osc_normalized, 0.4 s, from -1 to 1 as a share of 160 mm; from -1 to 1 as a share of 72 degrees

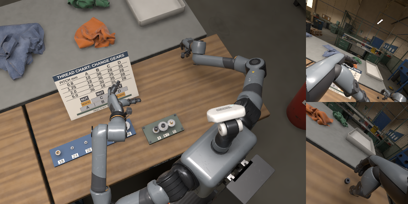R 640 -488 958, 5 -2 -100, 90 -43 6, 41, tips 17 18 123, 26 75 124, 6 75 124, -13 40 67. L 485 84 1363, 15 -88 -45, -99 -15 -4, 96, tips 17 13 122, 29 -106 123, 6 -107 125, -18 -107 121. Base. Camera -66 464 2581, 32 -31 -89, -69 -72 0

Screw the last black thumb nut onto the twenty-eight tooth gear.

[0.059, -0.078, -0.030, 0.015, 0.035, 0.003, 0.15, 0.000, 0.000, 0.000, 0.000, 0.000, 0.000, 0.000, 0.000, 0.000, 0.000, 0.000, 0.000, 0.000, 0.000, 0.000, 0.000, 0.000, 0.000, -1.00, 0.000, 0.000, 0.000, 0.000, 0.000, 0.000, 0.000, 0.000, 0.000, 0.000, 0.000, 0.000, 0.000, 0.000, 0.000]
